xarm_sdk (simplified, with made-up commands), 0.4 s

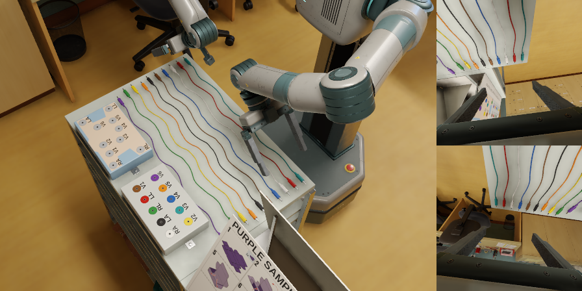R 499 -284 144, 0 -71 -71, 100 0 0, 128. L 497 282 145, 0 71 -71, -100 0 0, 128. Base. Camera 1055 734 1241, -33 -45 -83, -81 59 0
right.set_servo_cartesian([498.9, -283.7, 144.4, 179.9, 45.1, 89.9])
right.set_gripper_position(850)
left.set_servo_cartesian([497.1, 281.6, 144.8, -180.0, 45.1, -89.8])
left.set_gripper_position(850)
base.move(0.0, 0.0, 0.0)

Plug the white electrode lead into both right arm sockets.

right.set_servo_cartesian([497.6, -282.3, 72.4, 180.6, 44.7, 90.8])
right.set_gripper_position(314)
left.set_servo_cartesian([495.1, 284.2, 72.9, -180.2, 45.1, -89.8])
left.set_gripper_position(317)
base.move(-0.1, -0.1, 0.0)
